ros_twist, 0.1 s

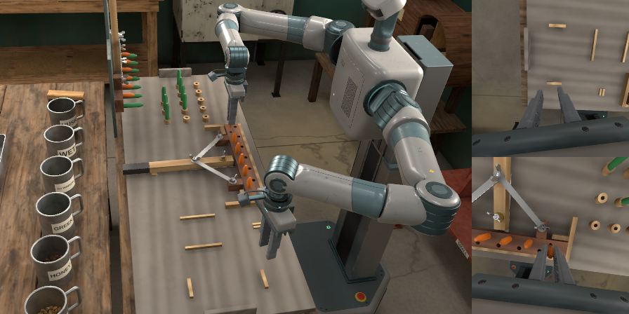R 470 -152 107, 0 0 -100, 0 -100 0, 15. L 517 513 181, 0 -1 -100, 19 -98 1, 34. Base. Camera 861 1321 1204, -21 -74 -64, -97 21 8

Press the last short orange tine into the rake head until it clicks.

right_twist: {linear: {x: -0.008, y: -0.006, z: -0.079}, angular: {x: 0.00, y: 0.00, z: 0.00}}
right_gripper: {position: 0.000}
left_twist: {linear: {x: 0.002, y: 0.004, z: -0.003}, angular: {x: 0.00, y: 0.00, z: 0.00}}
left_gripper: {position: 0.034}
cmd_vel: {linear: {x: 0.000, y: 0.000}, angular: {z: 0.00}}
